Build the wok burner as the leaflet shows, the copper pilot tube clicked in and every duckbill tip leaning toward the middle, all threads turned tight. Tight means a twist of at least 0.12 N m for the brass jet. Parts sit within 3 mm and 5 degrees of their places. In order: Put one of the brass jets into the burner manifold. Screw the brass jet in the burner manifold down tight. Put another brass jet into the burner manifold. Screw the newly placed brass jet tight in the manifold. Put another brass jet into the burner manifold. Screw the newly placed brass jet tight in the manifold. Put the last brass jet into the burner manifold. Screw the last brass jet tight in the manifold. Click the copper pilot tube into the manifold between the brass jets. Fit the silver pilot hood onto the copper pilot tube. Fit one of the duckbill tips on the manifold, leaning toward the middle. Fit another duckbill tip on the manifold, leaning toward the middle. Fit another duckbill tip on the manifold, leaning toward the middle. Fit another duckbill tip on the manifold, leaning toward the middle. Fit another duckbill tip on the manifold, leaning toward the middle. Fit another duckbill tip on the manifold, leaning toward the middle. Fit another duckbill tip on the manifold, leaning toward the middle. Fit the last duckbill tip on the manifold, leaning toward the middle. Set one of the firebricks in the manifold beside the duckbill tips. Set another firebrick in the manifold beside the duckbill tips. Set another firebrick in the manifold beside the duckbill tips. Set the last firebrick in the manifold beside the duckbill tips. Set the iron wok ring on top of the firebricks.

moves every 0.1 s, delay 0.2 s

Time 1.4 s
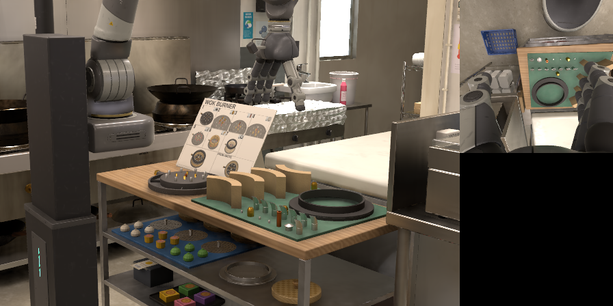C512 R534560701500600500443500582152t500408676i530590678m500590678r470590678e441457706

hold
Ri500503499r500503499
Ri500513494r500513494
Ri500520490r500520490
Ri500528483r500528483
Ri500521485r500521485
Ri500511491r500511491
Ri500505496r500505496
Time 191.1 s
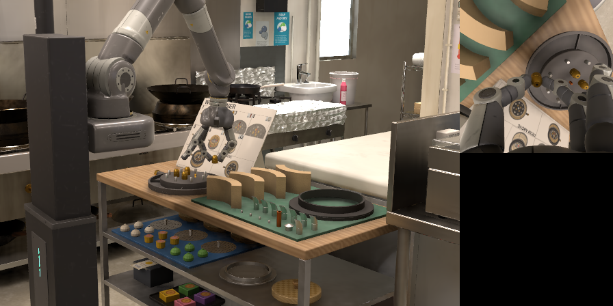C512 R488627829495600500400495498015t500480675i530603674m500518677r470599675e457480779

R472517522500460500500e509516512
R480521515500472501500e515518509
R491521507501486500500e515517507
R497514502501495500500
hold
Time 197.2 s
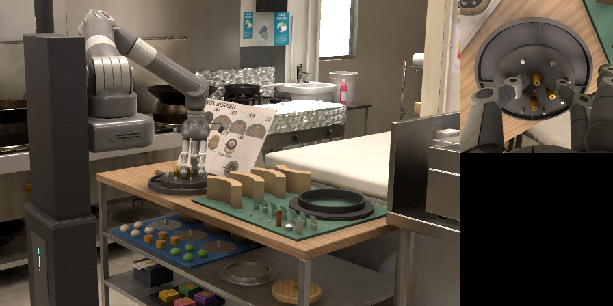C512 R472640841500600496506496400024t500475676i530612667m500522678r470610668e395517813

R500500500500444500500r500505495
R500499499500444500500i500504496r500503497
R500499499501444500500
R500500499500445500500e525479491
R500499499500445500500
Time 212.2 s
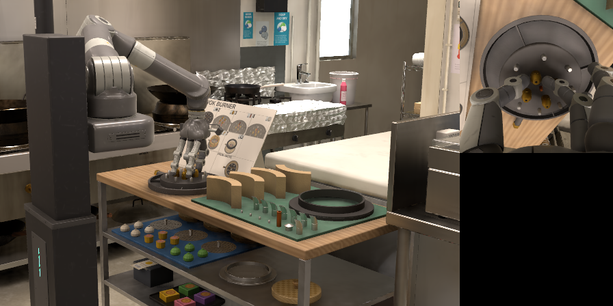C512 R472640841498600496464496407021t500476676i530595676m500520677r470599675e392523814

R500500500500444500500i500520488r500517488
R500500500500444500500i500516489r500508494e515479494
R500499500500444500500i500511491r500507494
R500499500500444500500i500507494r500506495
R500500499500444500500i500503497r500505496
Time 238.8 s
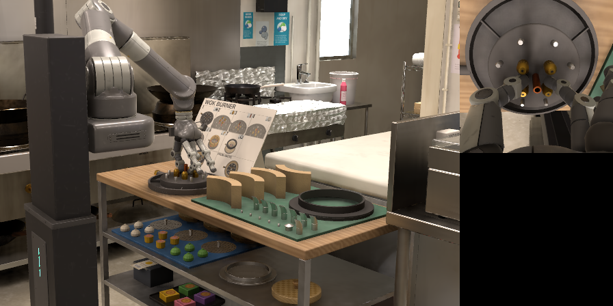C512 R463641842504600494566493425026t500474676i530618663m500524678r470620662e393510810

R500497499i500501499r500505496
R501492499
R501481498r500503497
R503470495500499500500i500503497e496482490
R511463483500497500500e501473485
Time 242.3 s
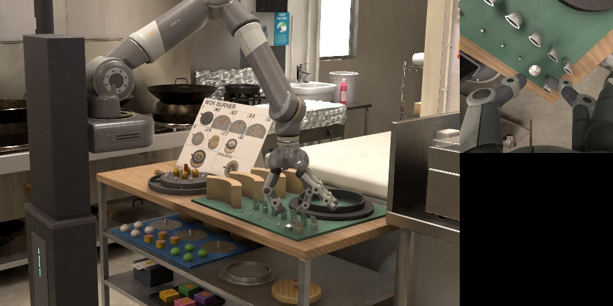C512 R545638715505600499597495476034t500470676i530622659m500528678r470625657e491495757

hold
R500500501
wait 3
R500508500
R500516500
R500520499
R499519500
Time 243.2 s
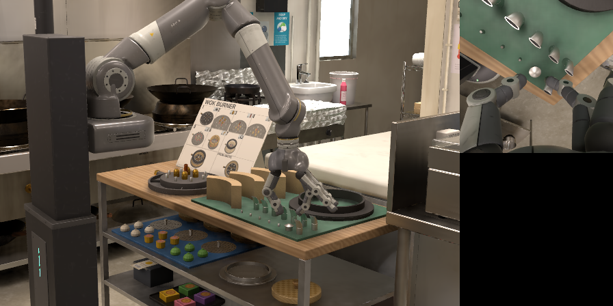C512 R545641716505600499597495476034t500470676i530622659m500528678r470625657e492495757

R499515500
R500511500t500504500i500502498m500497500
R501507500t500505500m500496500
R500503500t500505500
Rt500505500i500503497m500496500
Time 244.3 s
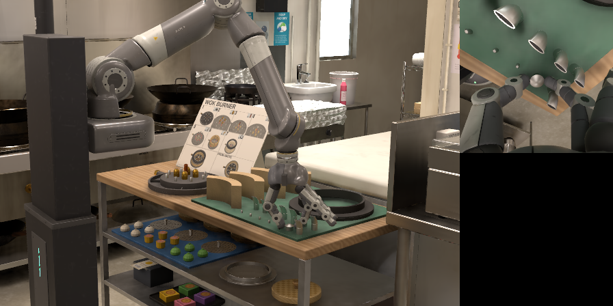C512 R545650716505600499597495476024t500476676i530622660m500524678r470625657e496501755

R500494500i500491507r500492506
R500488500i500492505r500492506
R499479501i500492505m500492498r500492505
R498469504500499500500t500507498i500493504m500492498r500492505e483481509
R491460514500497500500t500508498i500492505m500490497r500492505
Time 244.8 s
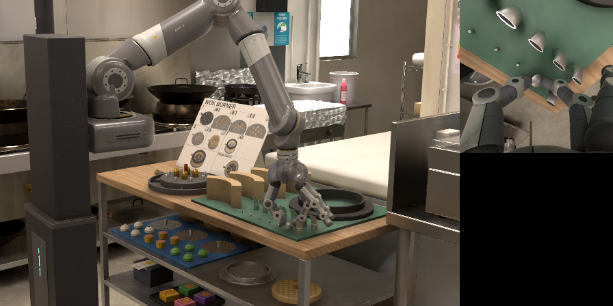C512 R545647715505600499597495476015t500480675i530612667m500518676r470613666e495500755

R483458527500494500500i500492504m500489496r500492505
R474468539500491501500t500506498i500494503m500490496r500492504
R469482547500490501500t500505499i500496502m500494499
R468493550499489501500t500497503i500525483m500507505r500524483
R479498532499493501500t500499503m500505505e480493515
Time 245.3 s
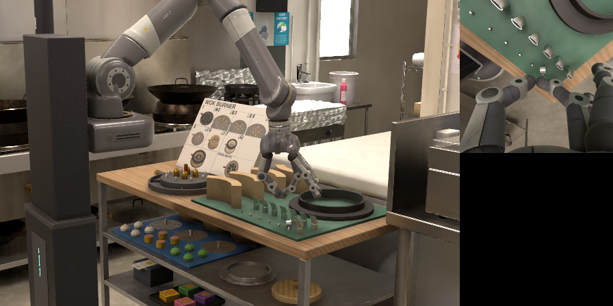C512 R538628726506600500599494484000t500487673i530600674m500509673r470601674e479484761

R493500511t500500502m500502503e494500507
R500501500501500501500t500503501m500497501e502502501
Rt500504500m500495500
R500500500t500505500m500495500
Rt500503499m500496498r500500501
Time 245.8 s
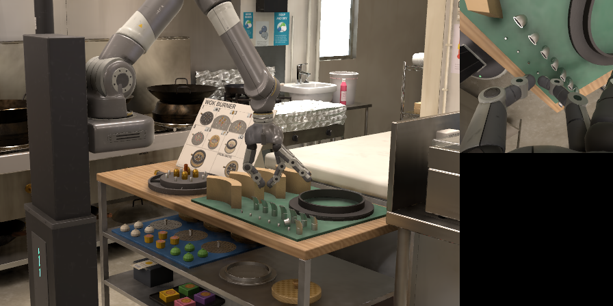C512 R529626740505600499600495494002t500487676i530624658m500512678r470624658e470479767

Rt500507497i500497503m500490495r500494505
Rt500504498i500491507m500494497r500493506
R501500498500503500500t500502499i500492507m500496499r500495504
R505503494500512500500t500497500i500498502m500502500r500505496
R509505490500520500500t500488500i500505496m500511500r500505496
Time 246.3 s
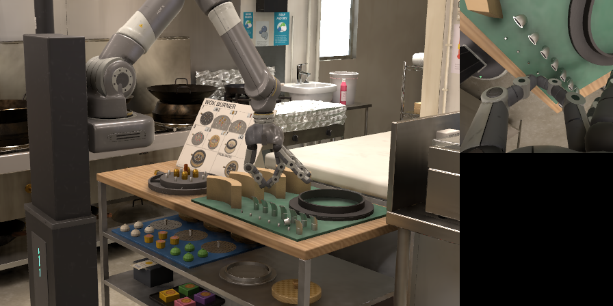C512 R529626740505600500600495494000t500490676i530621660m500509678r470617663e470480767

R512507489500524500500t500484500i500506494m500515500r500505496
R512507488500526500500t500487500r500505495
R511507487500526500500i500505496r500505495
R512507487500527500500i500503497
R512508487500526500500r500503497
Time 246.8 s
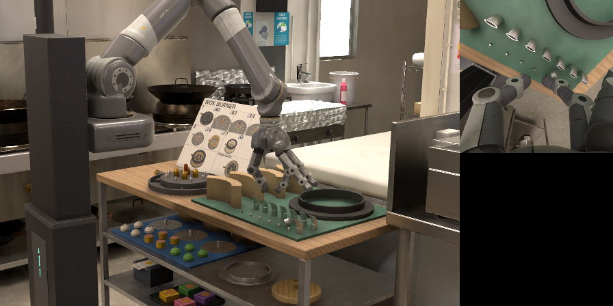C512 R534629735504600498591495459022t500477676i530620661m500522678r470621661e475486771

R512509487501526500500i500505496r500503497e513522509
R512509487501525500500i500505496r500503497
R511511488500523500500r500503497
R509513490500520500500i500503497r500506494
R506513493500515500500
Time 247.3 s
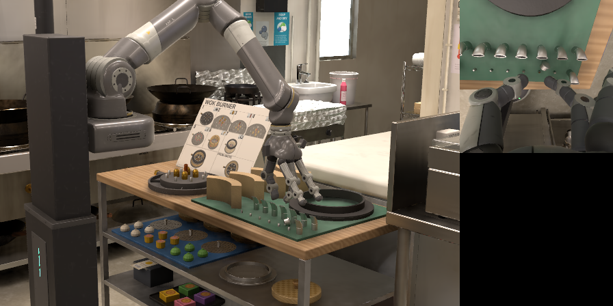C512 R540633728502600497560496420028t500474676i530622660m500524678r470618663e482498776

R503507496
R501502499500501499500
hold
hold
R499506499500503499500
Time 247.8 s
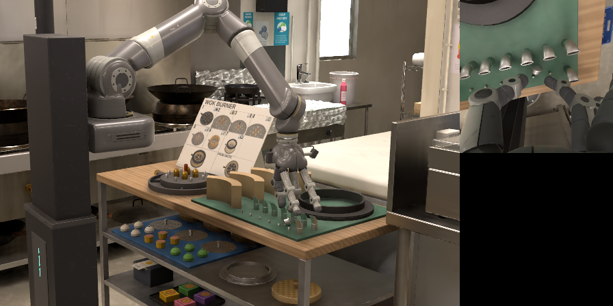C512 R543638724501600497540496409028t500474676i530624657m500524678r470619662e487505777

R499513499501505499500
R499517499501504499500
R500516499
R499514500
R499512501
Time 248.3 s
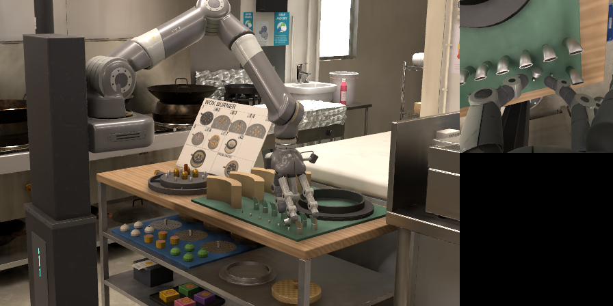C512 R543643724503600498535497407028t500474676i530625657m500524678r470619662e488507776

R500510500
R501508499t500504500m500496500
R500505500t500505500m500495500
R500502501m500495500
Rt500505500m500495500
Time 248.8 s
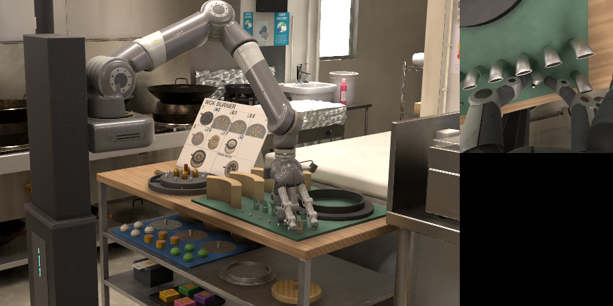C512 R543650724503600497535497406026t500474676i530625657m500524678r470619662e491511776

Rt500505500m500495500
Rt500501500m500498499
Rt500504498i500497502m500492496r500504496
Rt500508497i500493506m500486494r500501500
Rt500511496i500493506m500483493r500496503
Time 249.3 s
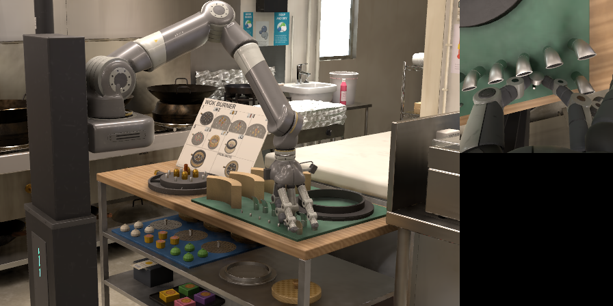C512 R543650724503600498535497406017t500479676i530625657m500519679r470619662e491512776

Ri500492506r500494505
Rt500511496i500492506r500492506
Ri500492506r500492505
Ri500492505r500494504
R500501499i500492505r500495503
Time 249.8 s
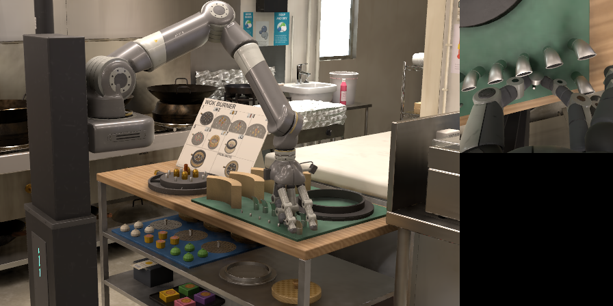C512 R543650724503600498535497406015t500479676i530614665m500517677r470613667e491512776

Ri500492505r500494504
R500501499i500492505r500495503
Ri500492504
hold
hold
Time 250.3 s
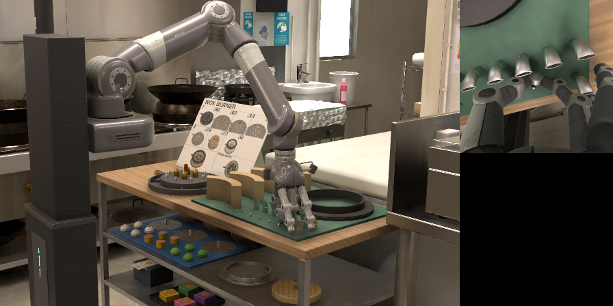C512 R543650724503600498535497406014t500479675i530602673m500517677r470603673e491512776

R500498499i500497501r500499500
R500495499
R500489500t500511496r500498501
R500483501r500497501
R499475502e488487506
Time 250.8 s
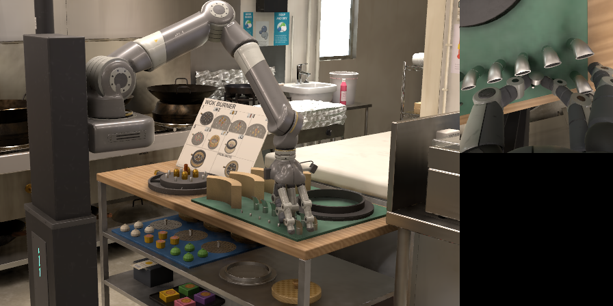C512 R543649724503600498535497406014t500479675i530595676m500517677r470601674e491511776

R498468503r500497501e484482507
R493463510r500496501
R487462519
R480469529
R475479536
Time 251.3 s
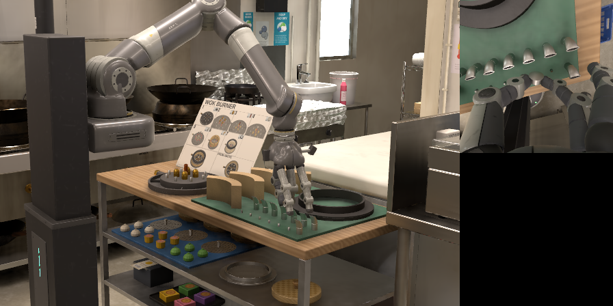C512 R541634726503600498535497406014t500480675i530595676m500517677r470596675e483501778

R473490539
R472497540
R471500541e464497522
R471500541e463499521
R472500541e463498517
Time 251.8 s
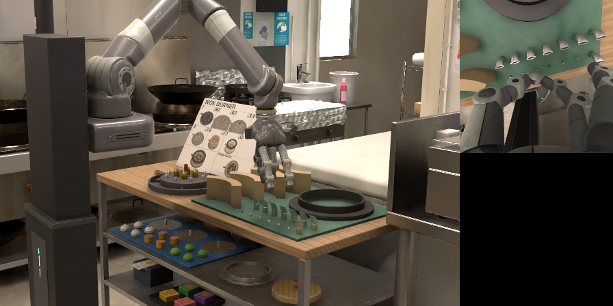C512 R528624745504600497535496406014t500480675i530595676m500517677r470594676e463491787

R472501541e463497515
R472503541500501501500e464499514
R473504540
R478508531
R485510521
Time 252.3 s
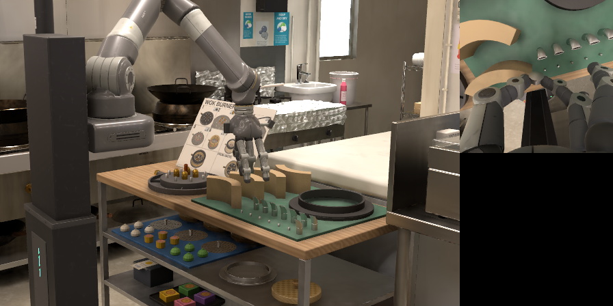C512 R513624768503600497534496406014t500480675i530595676m500517677r470594676e442490797

R493507510
R498502503
R500500500
hold
hold
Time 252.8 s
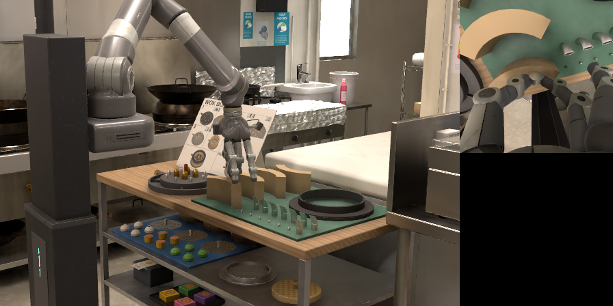C512 R505628778503600497534496406014t500480675i530595676m500517677r470594676e434492801

hold
R500501500
R500503500
R500505500
R500505500
R500505500
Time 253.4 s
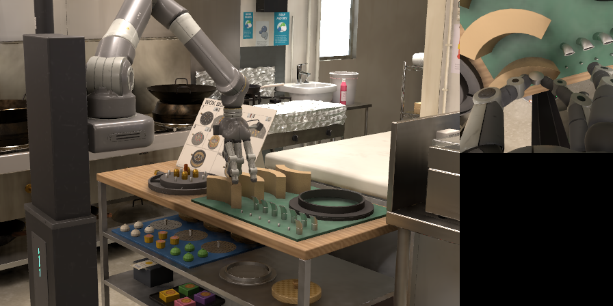C512 R505629778503600497534497406014t500480675i530595676m500517677r470594676e435492801

R499505500
Rm500485495
R500501500
hold
hold
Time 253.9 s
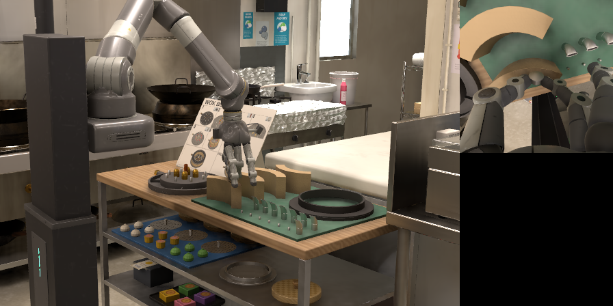C512 R505631778503600497534496406014t500480675i530595676m500517677r470594676e436493802

Rt500508497m500488496
Rt500503499m500496499
Rt500499500m500501500
R500499500t500498500m500502500
Rt500496500m500503499
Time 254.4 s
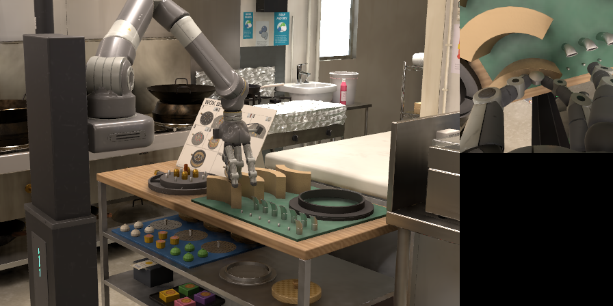C512 R505631778503600497534496406016t500479675i530595676m500518678r470594676e436493802

R500500500500499501500t500496500m500503500
R501501500498499508500i500505497m500503500r500506498
R503501501496500515500i500516491m500503500r500518491
R505501501495501519500t500499500i500517491r500520489
R504500500494501520500i500515491r500516490
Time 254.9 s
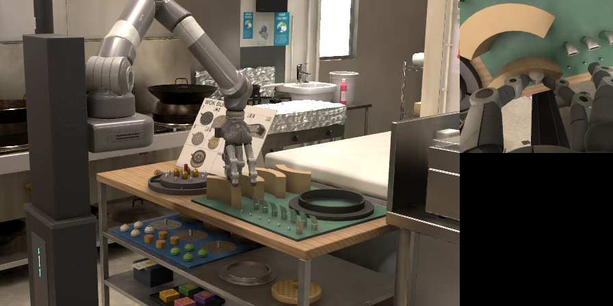C512 R505631778495600495535497407024t500475676i530597675m500522678r470598675e438494802

R504501500494501520500t500499500i500512492r500511492
R504501501495501520500i500510493r500508494
R504501500495501520500i500507495
R503502500495501520500i500503497r500503497
R503502501495501520500i500502498r500502498
